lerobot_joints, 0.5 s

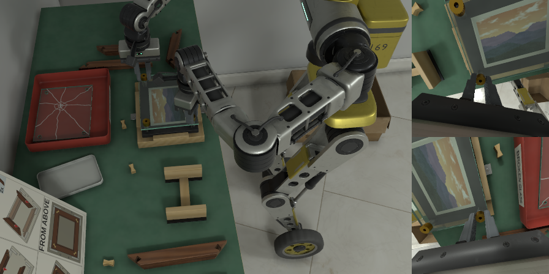R joints 100 5 -116 57 -67 75 134, 550 -36 934, 0 0 -100, 100 4 0, 19. L joints 82 39 -86 109 -96 91 -136, 413 132 934, 0 0 -100, -43 -90 0, 19. Torso joints 417. Base. Camera 424 892 1834, -4 -61 -80, -100 6 0
{"right_j1.pos": 99.5, "right_j2.pos": 4.5, "right_j3.pos": -116.1, "right_j4.pos": 56.6, "right_j5.pos": -67.3, "right_j6.pos": 74.8, "right_j7.pos": 134.4, "right_grip.pos": 17, "left_j1.pos": 82.5, "left_j2.pos": 39.1, "left_j3.pos": -86.2, "left_j4.pos": 108.5, "left_j5.pos": -95.9, "left_j6.pos": 90.9, "left_j7.pos": -136.0, "left_grip.pos": 17, "t1.pos": 416.8, "forward.pos": 0.0, "left.pos": 0.0, "turn_left.pos": 0.0}

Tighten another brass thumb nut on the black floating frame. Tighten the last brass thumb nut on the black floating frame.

{"right_j1.pos": 99.7, "right_j2.pos": 4.4, "right_j3.pos": -116.4, "right_j4.pos": 56.6, "right_j5.pos": -67.0, "right_j6.pos": 74.7, "right_j7.pos": 139.9, "right_grip.pos": 31, "left_j1.pos": 83.6, "left_j2.pos": 39.4, "left_j3.pos": -87.6, "left_j4.pos": 108.8, "left_j5.pos": -95.2, "left_j6.pos": 90.0, "left_j7.pos": -141.3, "left_grip.pos": 31, "t1.pos": 416.4, "forward.pos": 0.2, "left.pos": 0.0, "turn_left.pos": 0.0}
